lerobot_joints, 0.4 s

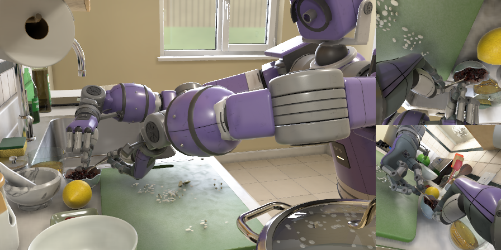R joints 97 26 -44 44 -66 75 105, 665 -111 43, 11 48 -87, 19 85 50, 0, tips 15 38 124, 17 52 126, 6 44 68, -10 41 61. L joints 126 28 -110 96 -80 20 22, 597 -89 63, 62 -79 -5, 32 19 93, 0, tips 16 -41 124, 23 -52 126, 7 -53 125, -10 -43 55. Torso joints 388. Camera 630 708 360, -25 -93 -27, -97 26 1
{"right_j1.pos": 96.6, "right_j2.pos": 25.8, "right_j3.pos": -43.7, "right_j4.pos": 44.1, "right_j5.pos": -66.5, "right_j6.pos": 75.0, "right_j7.pos": 104.9, "right_grip.pos": 0, "right_thumb_x.pos": 15.0, "right_thumb_y.pos": 38.3, "right_thumb_z.pos": 124.4, "right_index_x.pos": 16.8, "right_index_y.pos": 52.4, "right_index_z.pos": 125.9, "right_middle_x.pos": 6.2, "right_middle_y.pos": 43.5, "right_middle_z.pos": 68.3, "right_ring_x.pos": -10.0, "right_ring_y.pos": 41.1, "right_ring_z.pos": 60.9, "left_j1.pos": 126.4, "left_j2.pos": 27.9, "left_j3.pos": -110.2, "left_j4.pos": 95.7, "left_j5.pos": -80.4, "left_j6.pos": 19.7, "left_j7.pos": 21.5, "left_grip.pos": 0, "left_thumb_x.pos": 15.7, "left_thumb_y.pos": -40.7, "left_thumb_z.pos": 124.3, "left_index_x.pos": 23.2, "left_index_y.pos": -52.4, "left_index_z.pos": 125.8, "left_middle_x.pos": 6.9, "left_middle_y.pos": -53.2, "left_middle_z.pos": 124.7, "left_ring_x.pos": -10.1, "left_ring_y.pos": -42.7, "left_ring_z.pos": 55.3, "t1.pos": 387.9}

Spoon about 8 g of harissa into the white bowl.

{"right_j1.pos": 96.6, "right_j2.pos": 25.8, "right_j3.pos": -43.7, "right_j4.pos": 44.2, "right_j5.pos": -66.5, "right_j6.pos": 75.0, "right_j7.pos": 104.9, "right_grip.pos": 0, "right_thumb_x.pos": 15.8, "right_thumb_y.pos": 44.0, "right_thumb_z.pos": 122.8, "right_index_x.pos": 17.7, "right_index_y.pos": 46.9, "right_index_z.pos": 123.6, "right_middle_x.pos": 6.1, "right_middle_y.pos": 43.5, "right_middle_z.pos": 68.2, "right_ring_x.pos": -10.0, "right_ring_y.pos": 41.2, "right_ring_z.pos": 60.8, "left_j1.pos": 123.0, "left_j2.pos": 28.8, "left_j3.pos": -105.5, "left_j4.pos": 93.6, "left_j5.pos": -73.5, "left_j6.pos": 23.4, "left_j7.pos": 14.4, "left_grip.pos": 0, "left_thumb_x.pos": 18.6, "left_thumb_y.pos": -57.4, "left_thumb_z.pos": 118.0, "left_index_x.pos": 20.8, "left_index_y.pos": -41.7, "left_index_z.pos": 121.5, "left_middle_x.pos": 5.5, "left_middle_y.pos": -46.2, "left_middle_z.pos": 120.9, "left_ring_x.pos": -10.1, "left_ring_y.pos": -41.9, "left_ring_z.pos": 55.9, "t1.pos": 387.9}
